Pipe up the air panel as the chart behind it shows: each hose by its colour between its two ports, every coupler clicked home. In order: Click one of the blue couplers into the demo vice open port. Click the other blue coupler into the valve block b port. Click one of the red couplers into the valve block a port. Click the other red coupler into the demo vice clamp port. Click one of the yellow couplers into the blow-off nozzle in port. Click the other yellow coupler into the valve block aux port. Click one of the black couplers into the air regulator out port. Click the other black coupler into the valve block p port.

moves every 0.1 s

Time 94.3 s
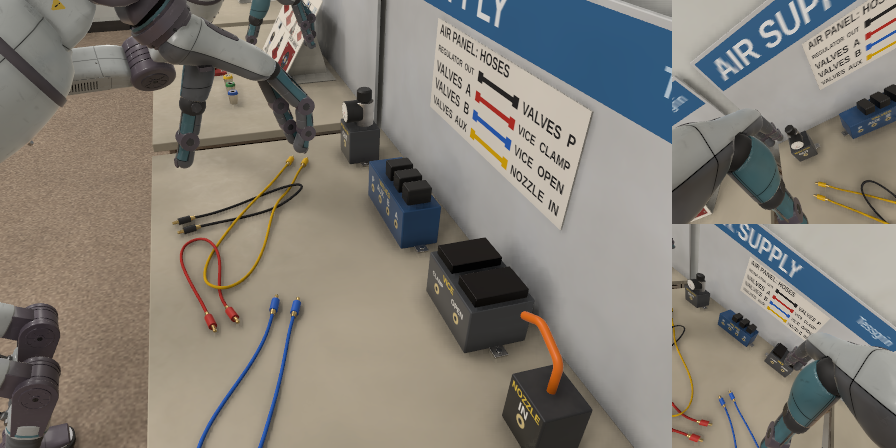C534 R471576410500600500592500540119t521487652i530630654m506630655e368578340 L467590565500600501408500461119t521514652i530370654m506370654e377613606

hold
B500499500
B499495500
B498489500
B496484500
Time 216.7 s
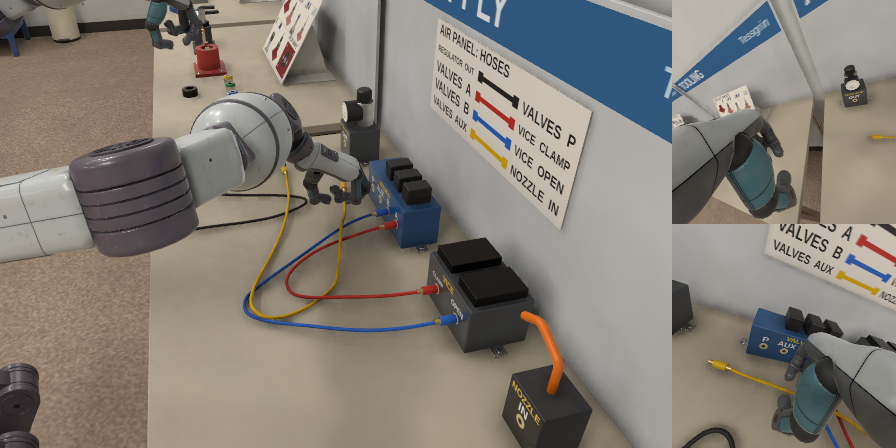C534 R499658504501599517600499498013t524535633i526582635m509554593e445579385 L403598585500600500435500424013t524465633i526418635m508446593e285581607

R496500512500499499500
R495500522500498497500
R494500531500497495500
R495500537500496495500e500499532
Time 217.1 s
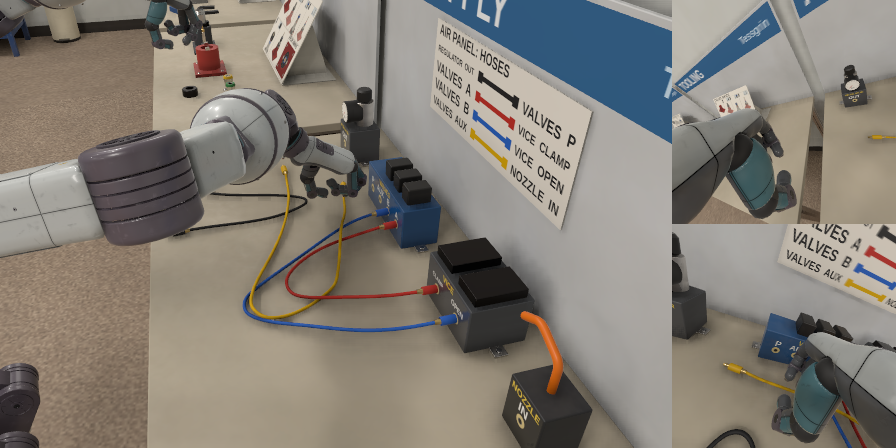C534 R497658513504598517600495501013t524535633i526582635m509554593e445579392 L403597585500600500435500424013t524465633i526418635m508446593e285581607

R498500538500495495500e499499532
R501500536501496494500
R503500531501497495500
R503500522501497497500
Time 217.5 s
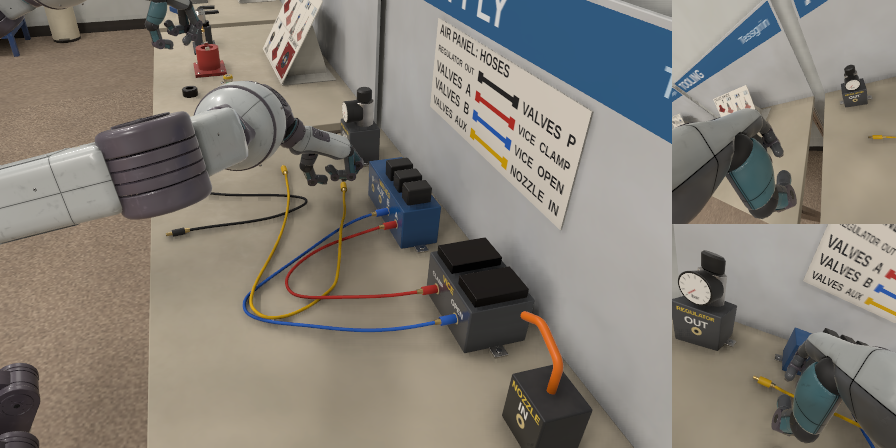C534 R497658528510598518599488507013t524535633i526582635m509554593e444580406 L403598585500600500435500424013t524465633i526418635m508446593e285581607

R502500513501498498500
R501500506
R501500502500500499500
hold
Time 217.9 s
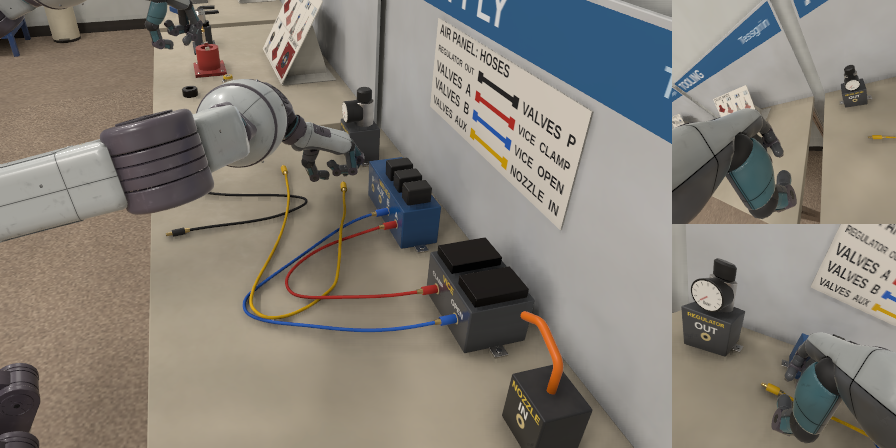C534 R498658532512598518599486509013t524535633i526582635m509554593e444581409 L403597585500600500435500424013t524465633i526418635m508446593e285581607

hold
hold
R503504501
R507509503
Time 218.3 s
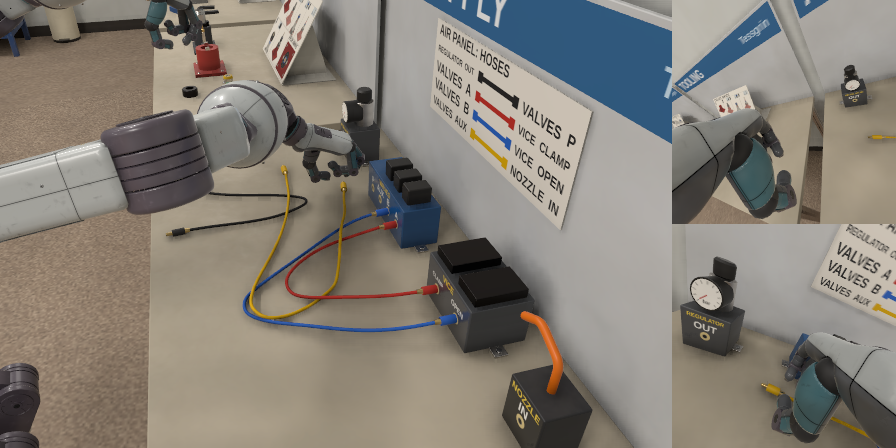C534 R499659532512598518599486509013t524535633i526582635m509554593e444581409 L403597585500600500435500424013t524466633i526418635m508446593e285581607

R511514505
R511516506
R507515505
R502513503
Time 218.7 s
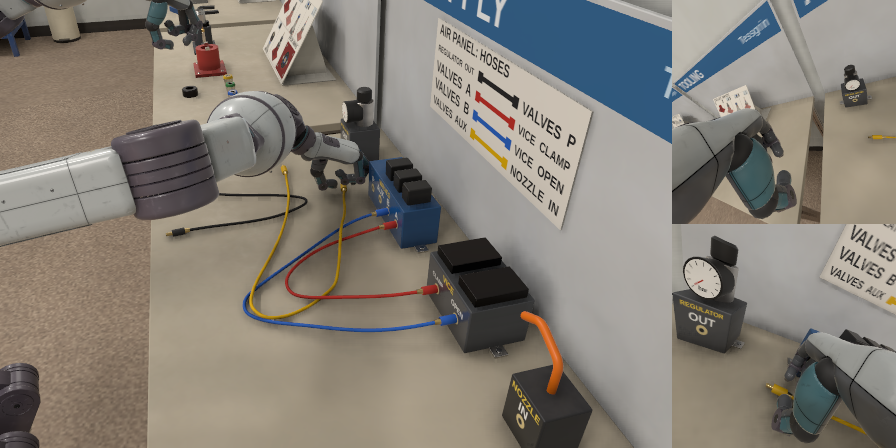C534 R502666535512598518599487509013t524535633i526582635m509554593e445586413 L403598585500600500435500424013t524465633i526418635m508446593e285581607

R501508501501501499500
R500506501t500502500i500499500
Rt500505500i500495500
R500502501
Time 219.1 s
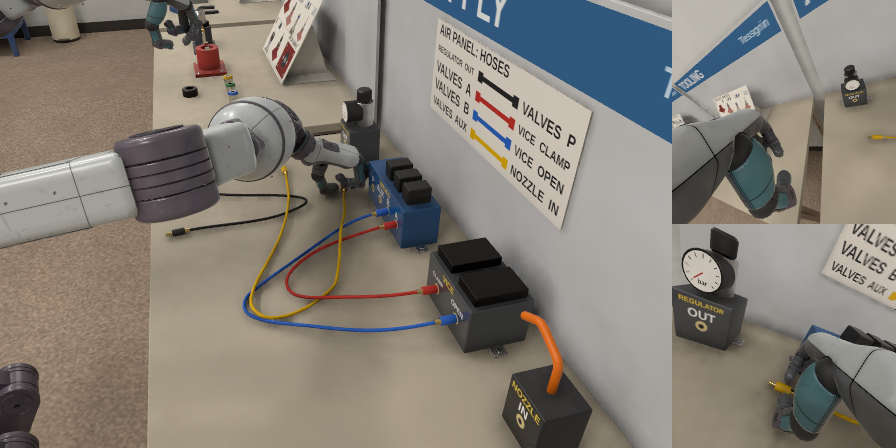C534 R503668535513597519599486508009t524538633i526579635m509554593e445588413 L403598585500600500435500424013t524465633i526418635m508446593e285581607

R500501500i500495500
R499502500i500495500
Rt500501500i501495500
R500501500t500502500i501495500
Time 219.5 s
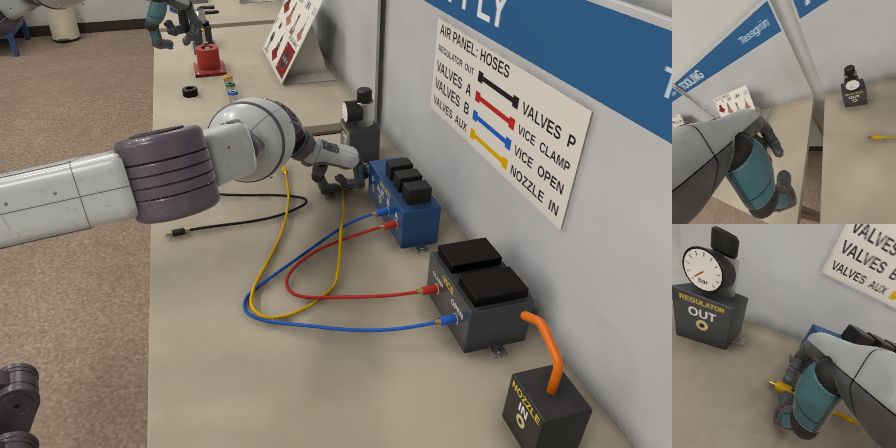C534 R502668535513597519599486508003t524540633i527573635m509554593e445588413 L403598585500600500435500424013t524465633i526418635m508446593e285581607

Rt500503500i501495500
R500502500t500499500i499500500
Rt501505497i501495497m500500498
Rt501511495i502490494m500499496
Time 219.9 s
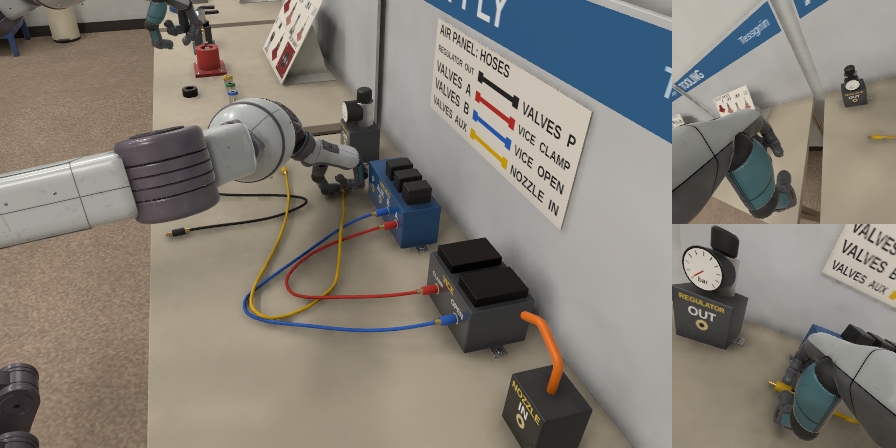C534 R502668535513597519599486508002t524541633i527572635m509554593e445588413 L403597585500600500435500424013t524465633i526418635m508446593e285581607

Rt502515493i503486492
Rm500500496
Rt502514494i502486493m500500496
R500499500m500500496
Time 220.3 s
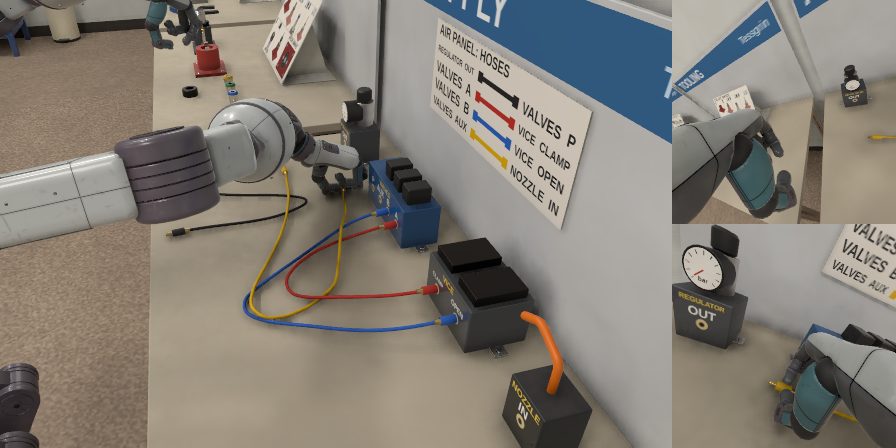C534 R502669535513597519599486508000t524543632i527570635m509554587e445588413 L403598585500600500435500424013t524465633i526418635m508446593e285581607

R500497500m500500496
R499492500m500500496
R496485499
R490480497i503486492m500500496
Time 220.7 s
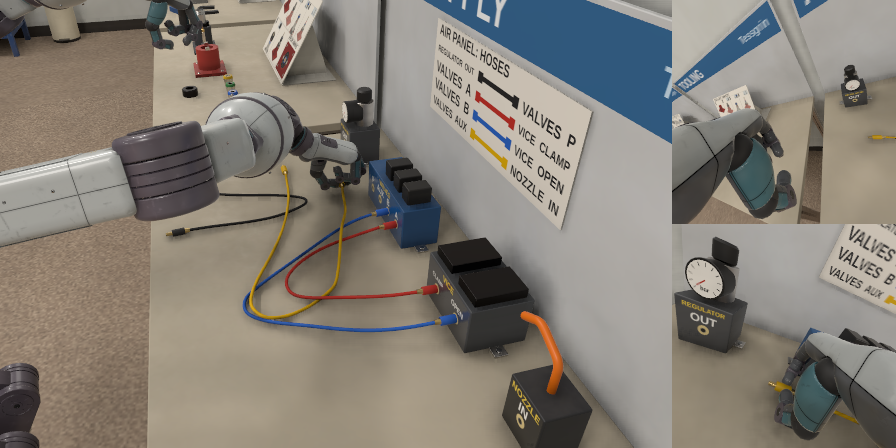C534 R501665535513597519599486508000t524543632i527570635m509554582e445586413 L403598585500600500435500424013t524465633i526418635m508446593e285581607

R482476495e498480491 Le500500500
R477475491
R478478484499502501500m500502499
R485484475499505502500
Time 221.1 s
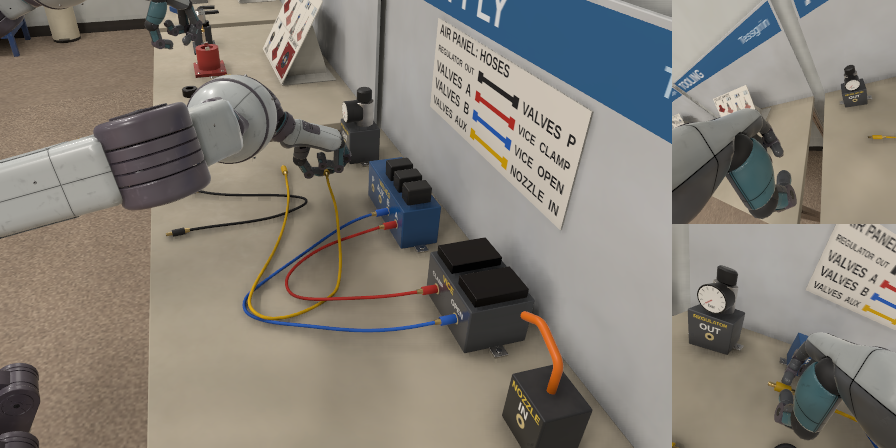C534 R492654529513597518599486506000t524543632i528570635m509555579e444578407 L403598585500600500435500424013t524465633i526418635m508446593e285581607

R497491465500507502500
R505497457500509503500
R510500453499511504500
R512500451499512503500e499496471
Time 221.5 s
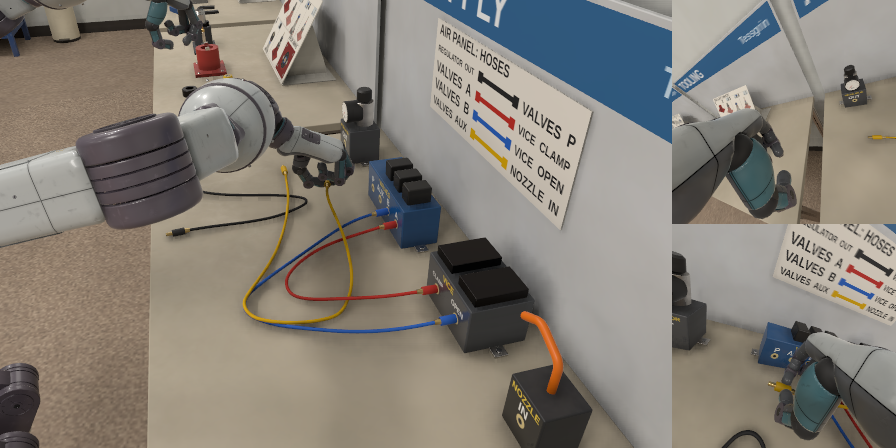C534 R494653513512598517599489494000t524543632i528570635m509556579e444576394 L403598585500600500435500424013t524465633i526418635m508446593e285581607

R512501451500512503500e498496469
R512500451500511503500e497497467
R512500451499511503500
R512501452500512503500
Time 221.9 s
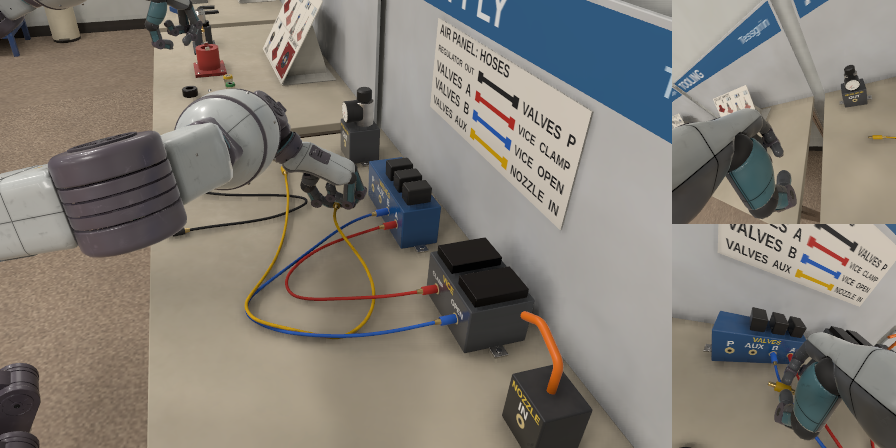C534 R500653489511598515596493475000t524543632i528570635m509556579e443575379 L403598585500600500435500424013t524466633i526418635m508446593e285582607

R512501452500512503500
R512500451500511503500
R511500451500511503500e493499469
R511500452500512503500e493500472
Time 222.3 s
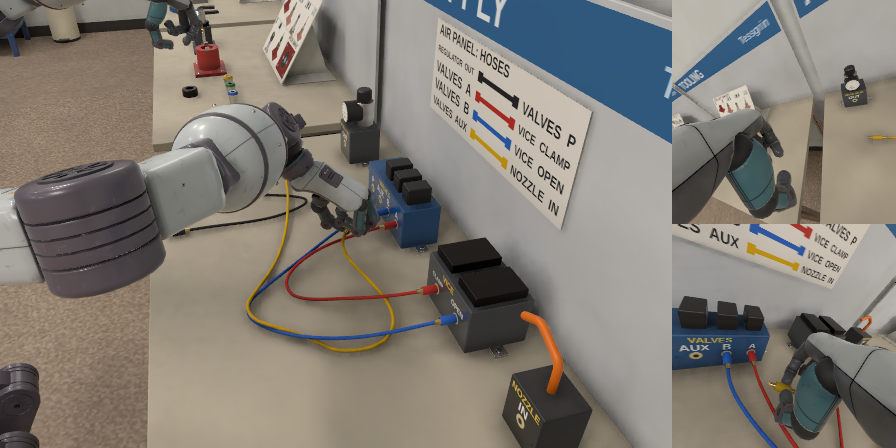C534 R505653468510598515591497458000t524543632i528570635m509556579e441576365 L403597585500600500435500424013t524465633i526418635m508446593e285581607

R512500452500512503500e492500472
R512500452501511503500
R512499452501511502500
R511501451500512502500
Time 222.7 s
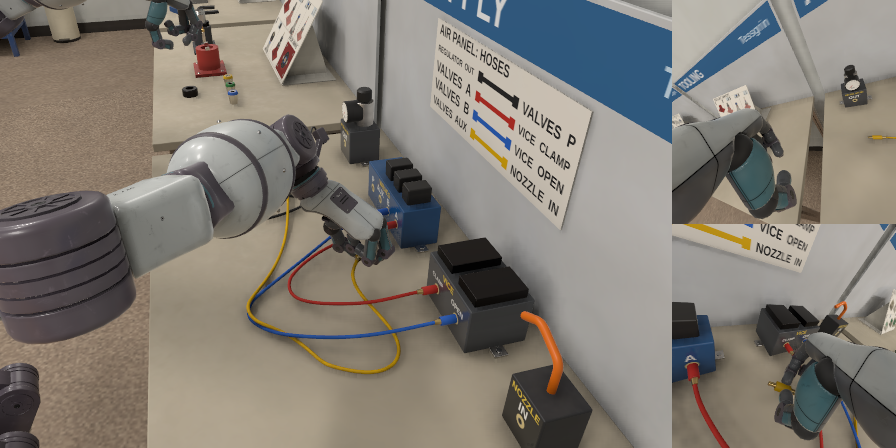C534 R510653447509598515582502443000t524543632i528570635m509556579e437577352 L403598585500600500435500424013t524465633i526418635m508446593e285581607

R511501451500512502500
R511500452501511502500t504514494i502487492m500500499e489501475
R511500452501511502500t503509496i501491494
R511500451501512502500t502506498i499494496
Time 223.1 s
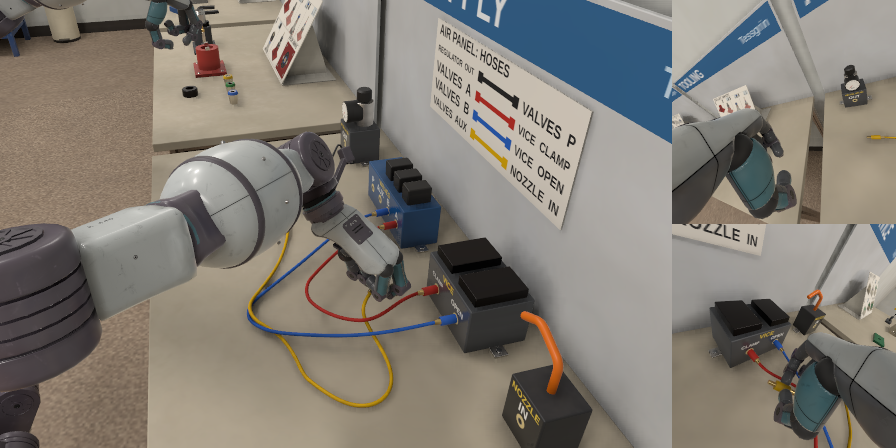C534 R515653429508598516573505432000t525543633i529570635m509556578e433579340 L403598585500600500435500424013t524465633i526418635m508446593e285581607

R512500450501512502500
R512500451501511502500
R511500452501511502500i501494497e488504479
R511500451502511502500e488503480
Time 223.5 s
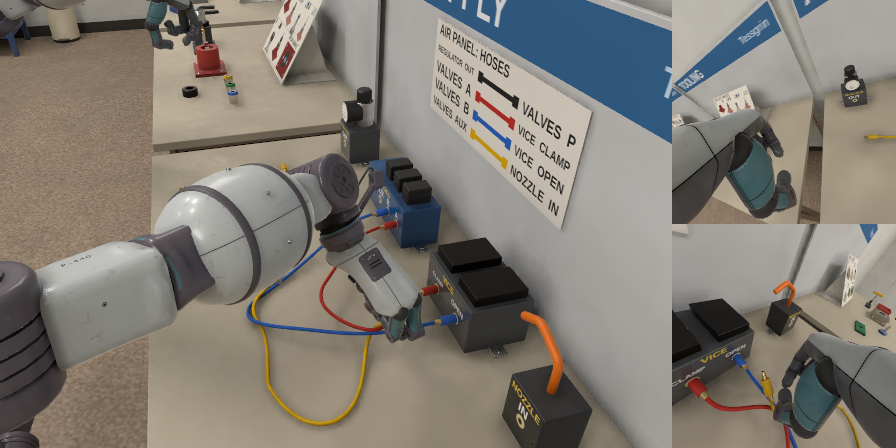C534 R520653407508598516560508420000t526544633i528567633m509556578e428582330 L403598585500600500435500424013t524465633i526418635m508446593e285581607

R511500451502511501500t499506497i500496499e488503481
R511501452502511501500t499504499i500497500m500500501
R511501452502511501500t498499502i499502503m500499515
R511501453502511501500t499502502i500500503
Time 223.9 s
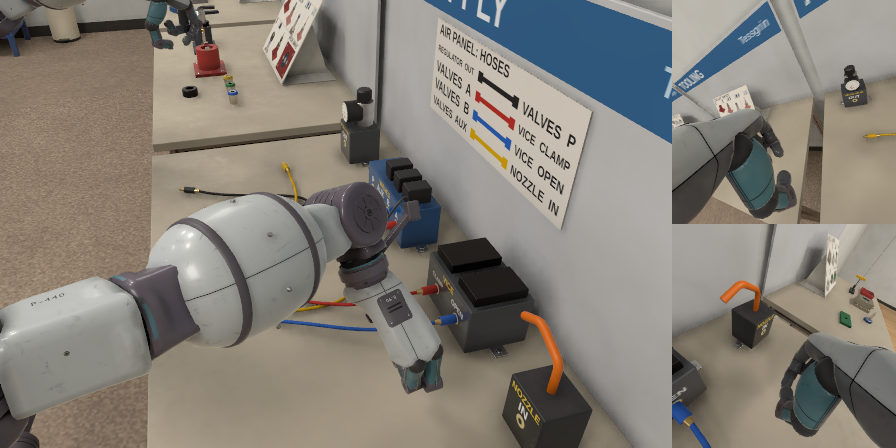C534 R526653383509598519543513411000t524547632i528566634m509554587e423584322 L403598585500600500435500424013t524465633i526418635m508446593e285581607

R510505456502511501500t500503502i500500502
R510508459502511501500t500504500e496505493
R509511465501510501500t501505497i501494497m500500499e496502495
R507511472501508500500t501511493i502488493m500499496
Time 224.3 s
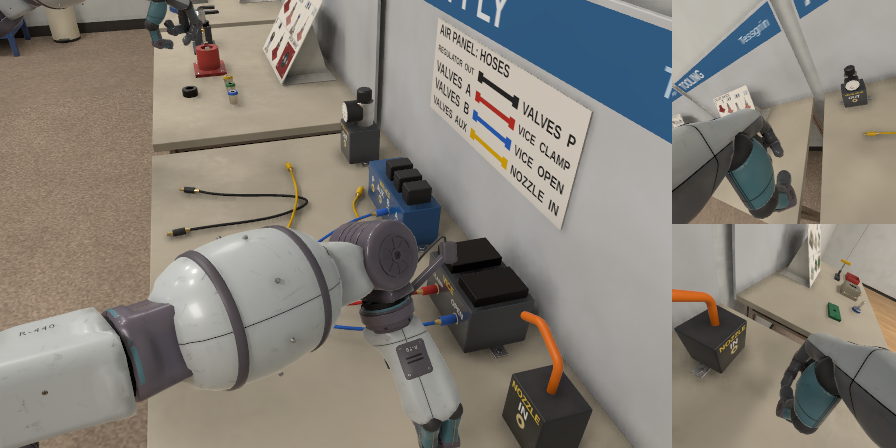C534 R530657367510597521529517406000t524550633i528565635m509555592e421587318 L403597585500600500435500424013t524465633i526418635m508446593e285581607

R504509481501506500500t502515491i503484490
R502504490m500500496
R501501496m500500496
R500500499499501500500i503486491m500500496
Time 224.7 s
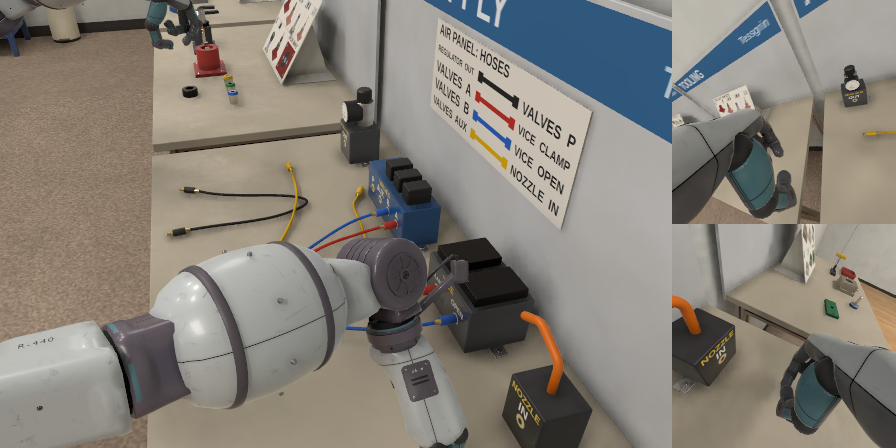C534 R531659362511597521525518405000t524550633i528565635m509554587e420588317 L403598585500600500435500424013t524465633i526418635m508446593e285581607

Rm500500496
R500501501500500500500m500500496
R500501500m500500496
Rm500500496
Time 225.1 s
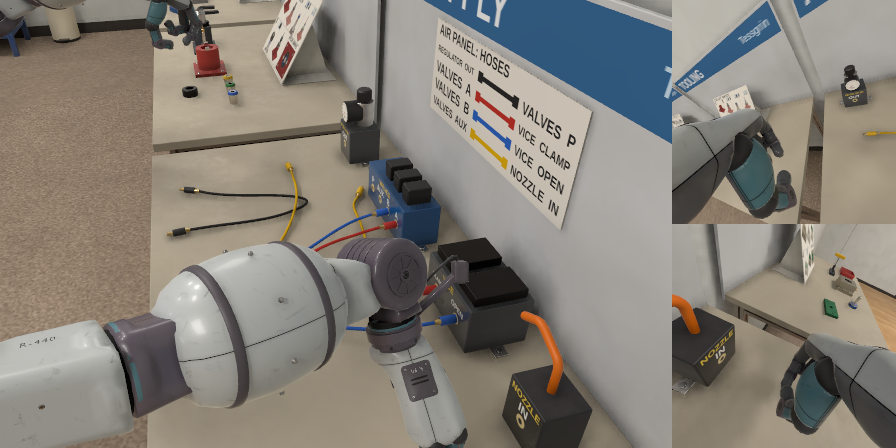C534 R531659362511597521525518405000t524550633i528565635m509554581e420588317 L403598585500600500435500424013t524465633i526418635m508446593e285581607

R500497500500499500500t503514492i503487491m500500498
R500491501500498500500t501504496i501497495m500500503
R499486505499495500500t501492499i499511499m500499509
R496482513499492499500t500484502i498514500m500498510
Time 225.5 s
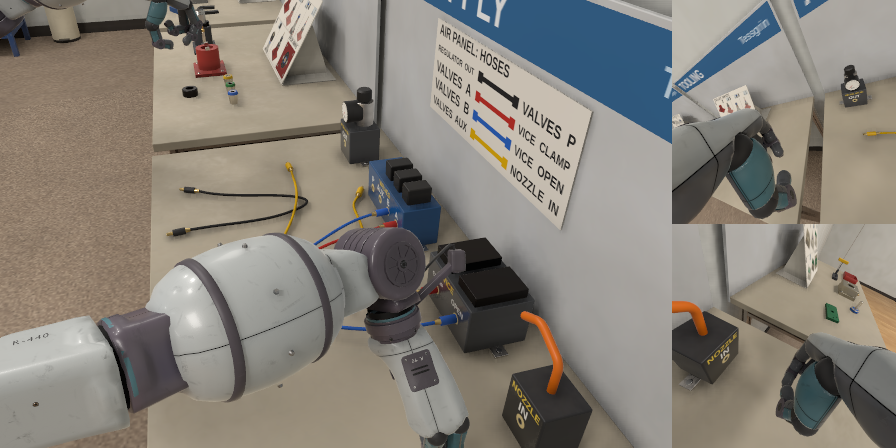C534 R531655364510597521530517406000t525547631i527570634m509553586e420587317 L403598585500600500435500424013t524465633i526418635m508446593e285581607

R493482524499490499500i498515502m499501508
R489488537499489500500t500491501m499502505
R487496546499488500500e505493508
R486500550499488499500m500500501e507491511
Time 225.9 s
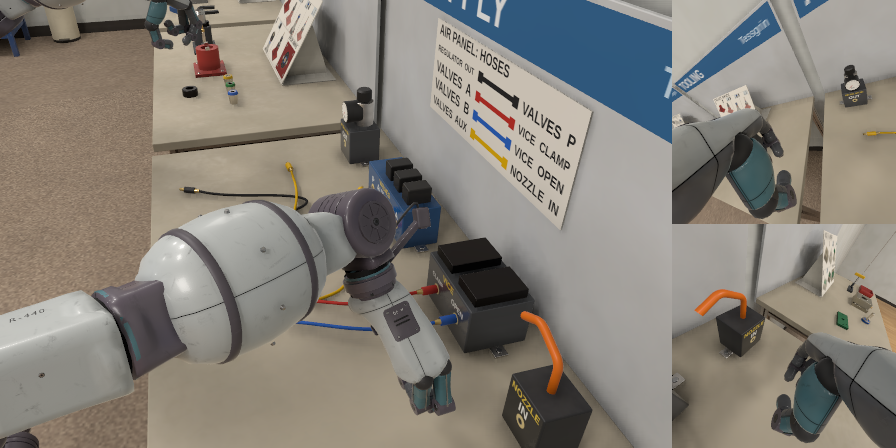C534 R526651378508598521544515411013t524534634i526582635m508555593e421585318 L403597585500600500435500424013t524465633i526418635m508446593e285581607

R485499551499489499500
R484500551499489500500
R485500551500488500500
R485501550500488500500
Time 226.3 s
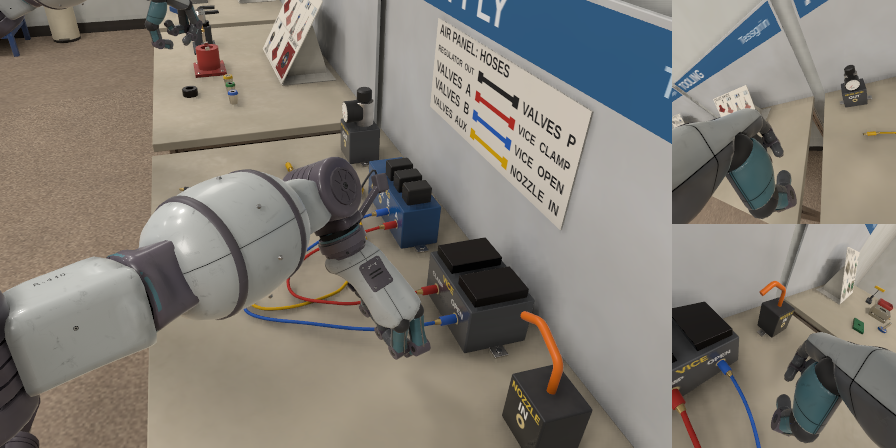C534 R519651400506598520559513420014t525534633i526582635m508554593e425583324 L403597585500600500435500424013t524465633i526418635m508446593e285581607

R485500550499489500500e511492519
R485500551499489499500e511489521
R485499551500488499500
R485499551500488499500
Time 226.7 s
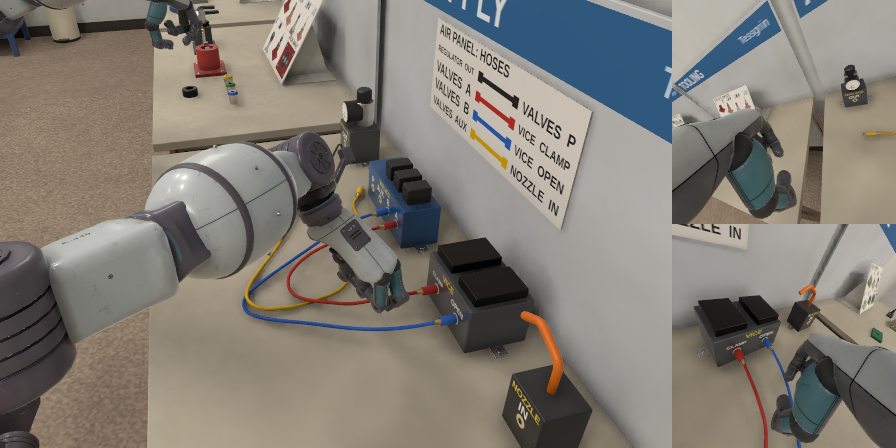C534 R512650423504598519572511431014t525534633i526582635m508554593e429579334 L403598585500600500435500424013t524465633i526418635m508446593e285581607

R485500550500489499500
R485501550500489500500e512494526
R485500551500488500500e511492527
R485499551500488499500e511494528
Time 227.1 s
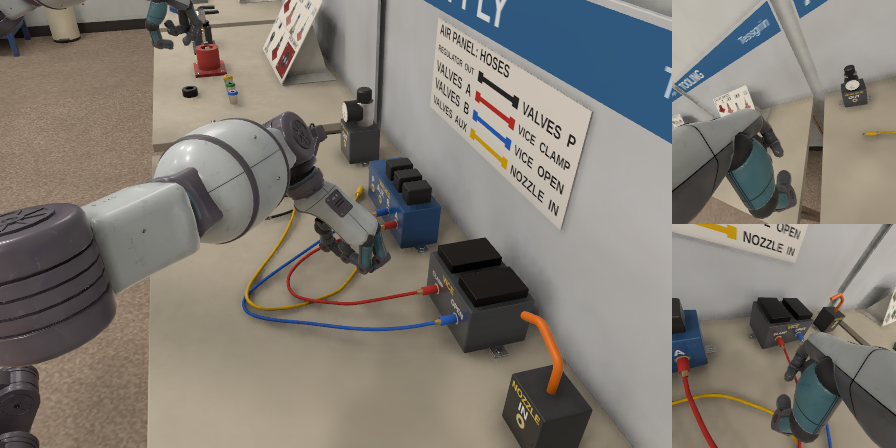C534 R504650447501598519584509447014t525534633i526582635m508554593e435577345 L403598585500600500435500424013t524465633i526418635m508446593e285581607

R485500550500489499500e511495530
R485500551500489499500
R485500551500488499500
R485500550500488498500
